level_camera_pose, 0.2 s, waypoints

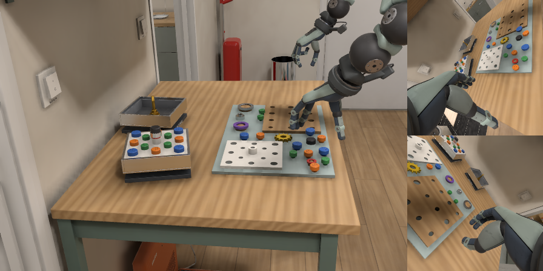R 322 402 1469, 0 100 0, -100 0 5, 29, tips 13 19 104, 20 60 105, 5 60 105, -9 34 56. L 221 376 855, -1 100 0, 70 1 -71, 81, tips 13 10 103, 18 -89 104, 3 -89 105, -11 -90 102. Base. Camera 563, -2 40 91, 100 5 0
R581600617500600500400500505029t500500500i500500500m500500500r500500500 L555594464499600500570501429081t500500500i500500500m500500500r500500500 B500500500

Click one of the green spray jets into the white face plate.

R578601617500600500400500505029t499499500 L553595463500600500570500429081 B542513543
